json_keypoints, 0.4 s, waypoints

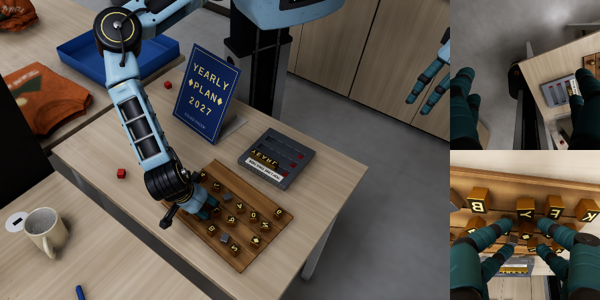R 332 -438 60, -18 39 -90, -90 -43 0, 27, tips 19 -22 131, 19 22 131, -19 22 131, -19 -22 131. L 511 38 361, 0 0 -100, 0 -100 0, 112, tips 19 66 131, 19 -66 131, -19 -66 131, -19 66 131. Base. Camera 811 -626 836, -59 32 -75, 47 88 0
{"right": {"points": [354.3, -484.0, 169.0, 353.8, -427.4, 60.5, 311.0, -448.0, 60.4], "thumb": [18.6, -21.8, 131.3], "index": [18.6, 21.9, 131.3], "middle": [-18.6, 21.7, 131.3], "ring": [-18.6, -22.2, 130.8]}, "left": {"points": [511.0, 37.3, 480.5, 510.7, -28.3, 360.4, 510.7, 103.4, 360.7], "thumb": [18.6, 66.1, 131.0], "index": [18.6, -66.1, 131.0], "middle": [-18.6, -66.1, 131.0], "ring": [-18.6, 66.2, 131.0]}, "base": [0.0, 0.0, 0.000]}

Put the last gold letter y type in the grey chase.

{"right": {"points": [354.7, -481.4, 148.1, 349.1, -426.3, 39.7, 312.9, -445.3, 39.6], "thumb": [18.6, -15.8, 131.3], "index": [18.6, 15.9, 131.3], "middle": [-18.6, 15.7, 131.3], "ring": [-18.6, -18.2, 130.8]}, "left": {"points": [511.0, 37.5, 480.5, 510.7, -28.2, 360.4, 510.7, 103.5, 360.6]}, "base": [0.0, 0.1, 0.000]}
